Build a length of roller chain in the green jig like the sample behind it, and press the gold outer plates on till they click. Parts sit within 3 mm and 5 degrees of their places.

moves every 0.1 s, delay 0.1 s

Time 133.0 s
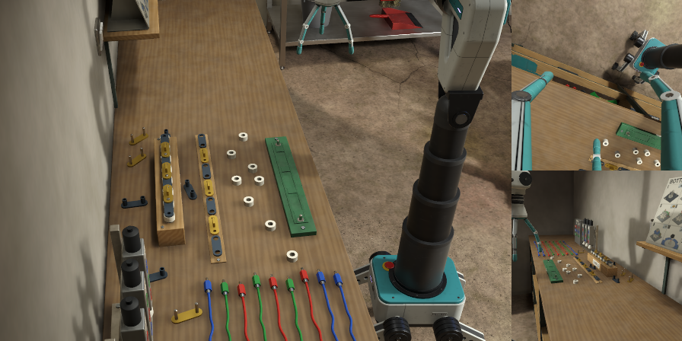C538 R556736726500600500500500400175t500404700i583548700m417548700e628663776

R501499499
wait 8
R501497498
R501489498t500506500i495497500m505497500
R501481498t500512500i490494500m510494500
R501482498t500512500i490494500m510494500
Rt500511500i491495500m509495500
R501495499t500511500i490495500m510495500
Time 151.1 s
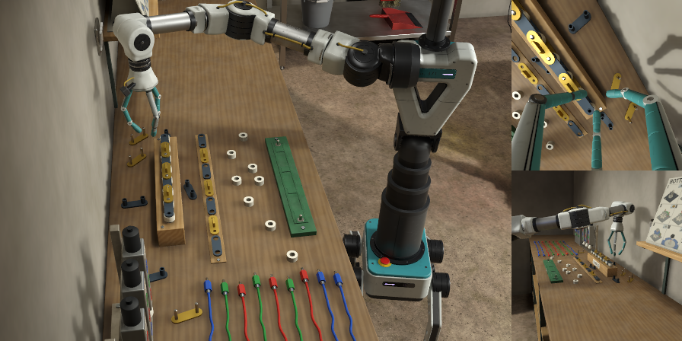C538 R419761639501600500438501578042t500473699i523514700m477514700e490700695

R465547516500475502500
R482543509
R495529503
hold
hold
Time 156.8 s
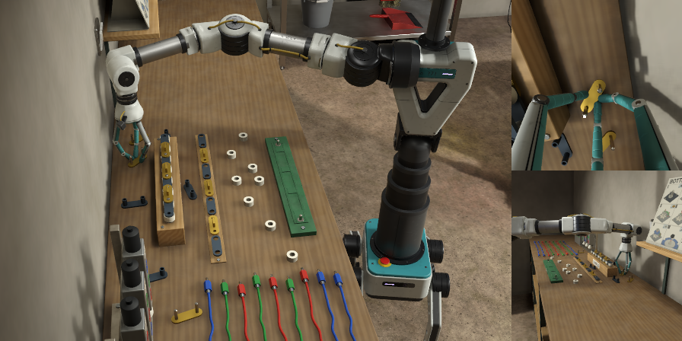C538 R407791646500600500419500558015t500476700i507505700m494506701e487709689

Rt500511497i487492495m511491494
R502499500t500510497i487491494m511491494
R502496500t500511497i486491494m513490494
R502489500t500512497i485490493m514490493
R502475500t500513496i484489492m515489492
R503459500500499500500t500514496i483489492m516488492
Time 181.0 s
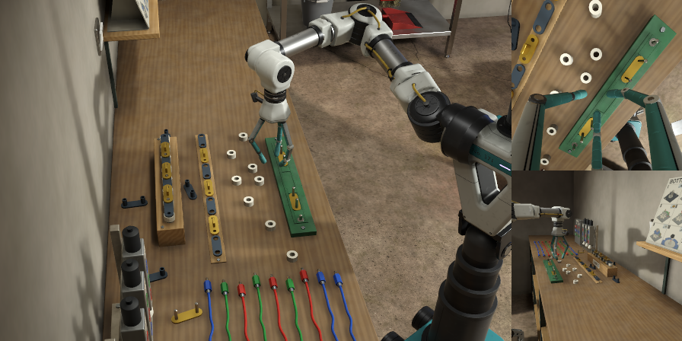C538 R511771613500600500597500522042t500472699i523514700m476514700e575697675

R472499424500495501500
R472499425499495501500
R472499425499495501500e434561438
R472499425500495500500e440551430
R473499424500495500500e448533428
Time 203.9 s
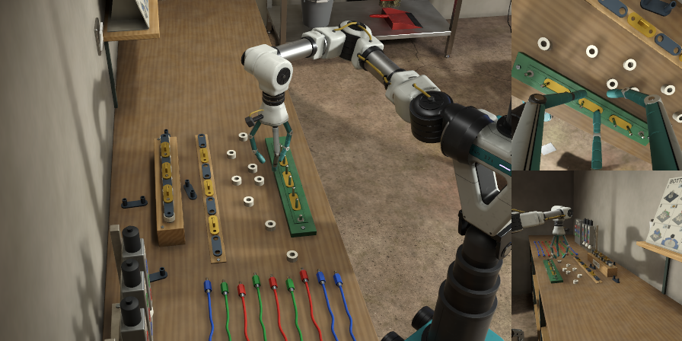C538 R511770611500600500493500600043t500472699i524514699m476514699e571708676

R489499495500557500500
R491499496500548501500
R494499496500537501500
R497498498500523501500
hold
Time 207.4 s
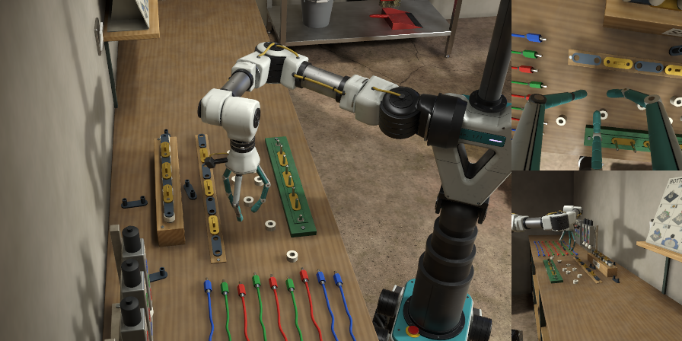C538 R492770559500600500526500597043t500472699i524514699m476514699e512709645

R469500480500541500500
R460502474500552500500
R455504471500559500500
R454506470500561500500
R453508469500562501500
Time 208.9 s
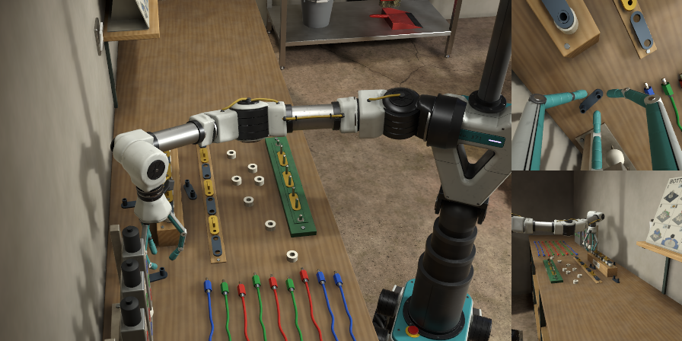C538 R440780525501600500555500416043t500472699i524514699m476514699e498723592

hold
hold
hold
R502498501500500501500
hold
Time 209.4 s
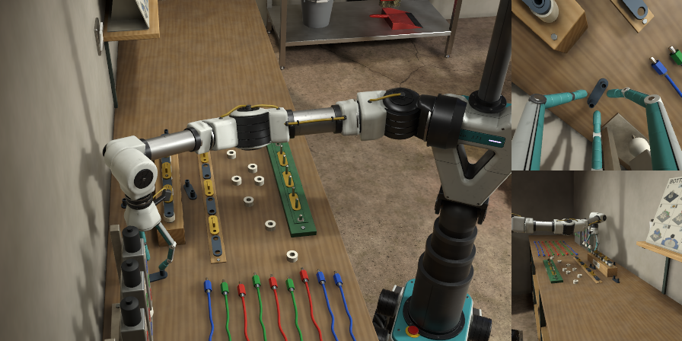C538 R435782522501600500537500407043t500472699i524514699m476514699e498723585

hold
R503499500t500501500i499499500m501499500
R504500498t500505499i493496499m506496499
R505502497499500501500t500502500i499499500m501499500
R506502496t500503499i496498499m504498499
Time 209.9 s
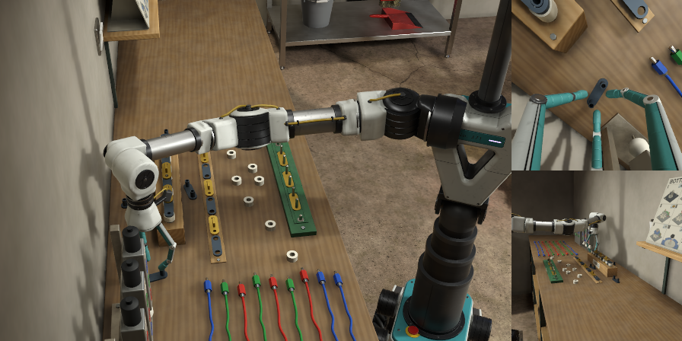C538 R435783522500600500537500407036t500475699i521512699m479512699e498723586

R505503498t500499501i502501501m498501501
R504504499
R502506500
R502506501
R502506501
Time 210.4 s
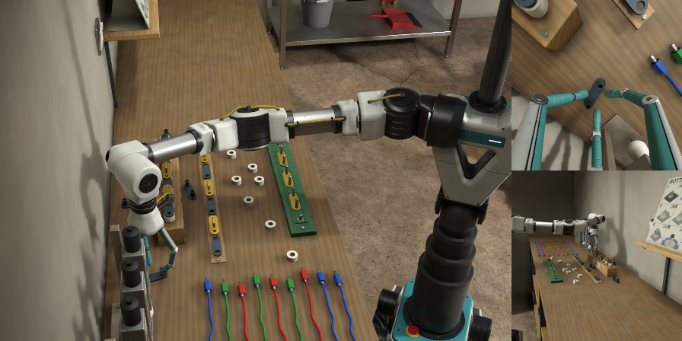C538 R436785521500600500537500407038t500475700i522513700m478512700e498724587

R502505501
R502505501
R501506501
R502506501
R502506501
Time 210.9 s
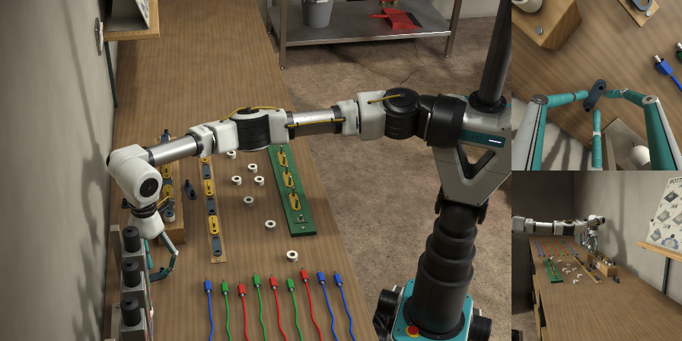C538 R436788521499600500537500407038t500475700i522513700m478513700e498725587

R502506501
R502505501
R502505501
R502503500
hold
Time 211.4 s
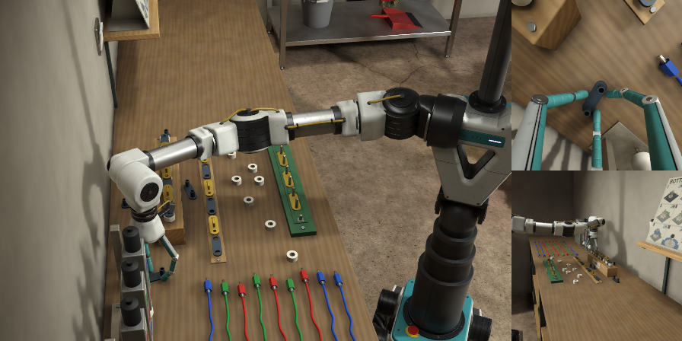C538 R436791521500600500537500407038t500475700i522513700m478513700e498727587

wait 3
Rt500503500i498499500m502499500
Rt500506500i495498500m505497500
hold
Rt500506500i495498500m505497500
Rt500500499i496497500m505497500
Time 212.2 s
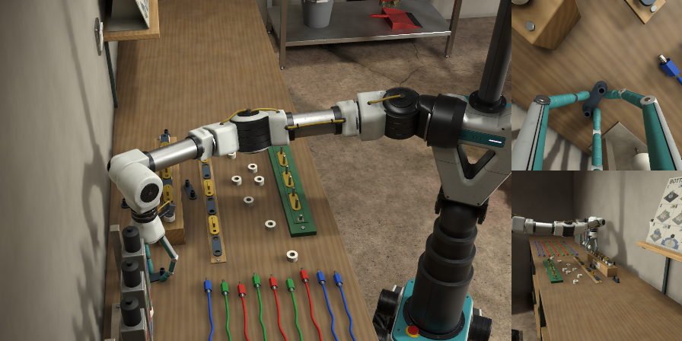C538 R436791521500600500537500407030t500478700i518511700m482511700e498727587

Ri496497500m505497500
Ri495497500m505496500
Ri495497499m505496499
Rt500499500i495496499m505496499
Ri495496499m505496499
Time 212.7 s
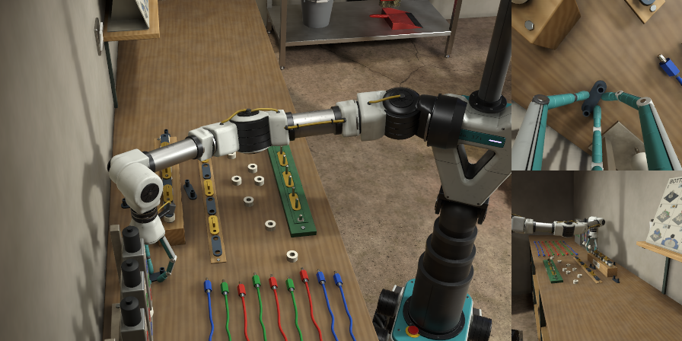C538 R436791521499600499537500407023t500477699i513508700m487508700e498727587

Ri496497500m505496500
Ri497497500m504497500
Ri496497500m505496500
R501500502i496497500m506496499
Ri496497500m506496499
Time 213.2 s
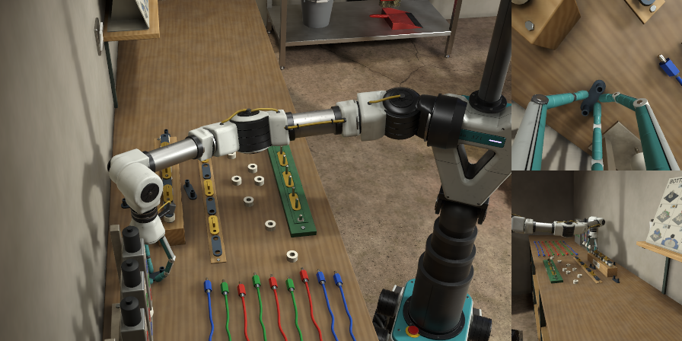C538 R436791521500600499537500407017t500475699i508506700m492506700e498727587

Rt500501500i496496500m505496499
Rt500502500i498497499m502497499
Rt500507498i492494496m508493496
Rt500508498i491494495m509493495
R501497501t500508498i491493496m510493496
R503493502t500507498i490493495m511493495
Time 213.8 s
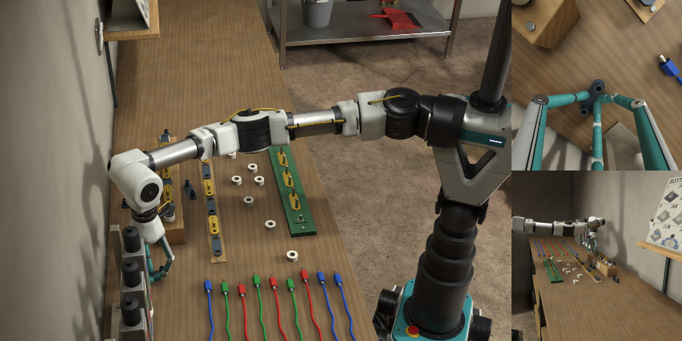C538 R436791521499600499537500407010t500478699i505504699m496504699e498727587

R513487505t500508498i489493495m512492495
R526481510t500510497i487492494m513492494
R544476519500498500500t500511497i486492494m514491493
R559473525500494500500t500512497i484491493m515490493
R569472529500486500500t500513496i483490492m517489492
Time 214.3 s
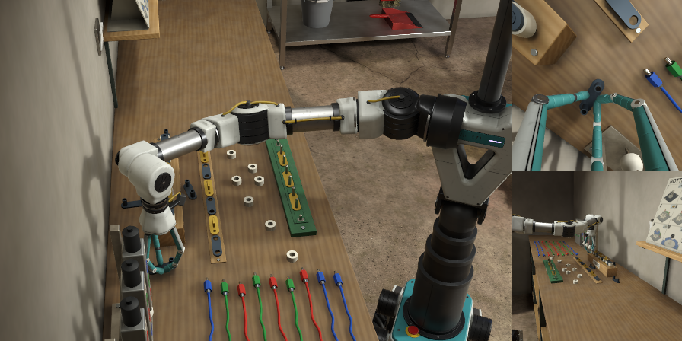C538 R442787524499600500537500407009t500477699i505503699m496503699e498726595

R574472530500478500500
R575473531500472499500
R575475531501469499500
R574477531501468498500
R572479529501469498500
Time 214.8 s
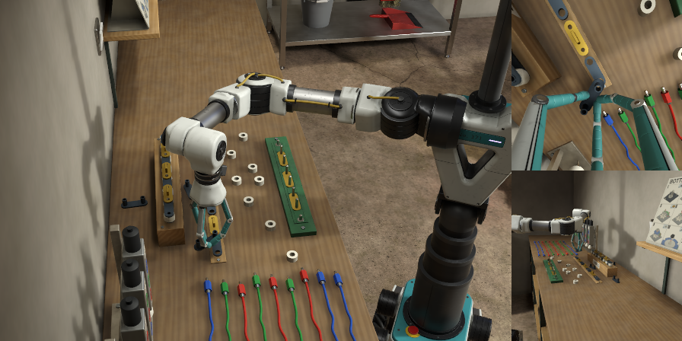C538 R474775537498600499566501425009t500477699i505503699m496503699e501719620

R562484525501474498500
R549489520500479499500
R531494512500487499500
R516497506
hold
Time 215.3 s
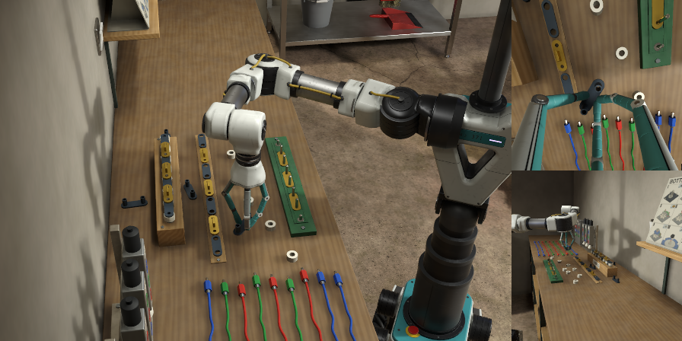C538 R495770546498600499586501449009t500477699i505503699m496503699e506712634

hold
hold
B500501500
B492502500
B477505499
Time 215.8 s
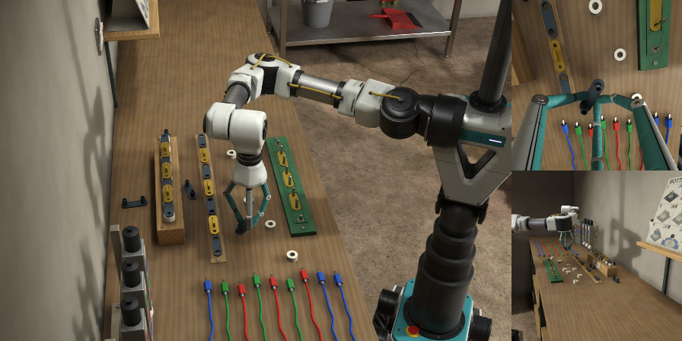C538 R496771546499600500587500450009t500477699i505503699m496503699e506712634

B462507498
B453509498
B452509498
B460508498
B476505498
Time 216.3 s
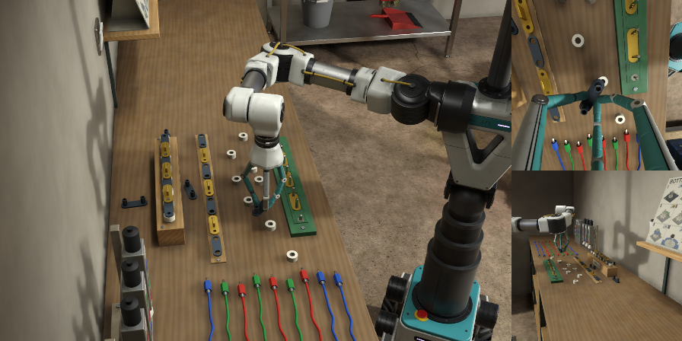C538 R506770564499600499586500449009t500477699i505503699m496503699e517712651

hold
hold
hold
hold
hold
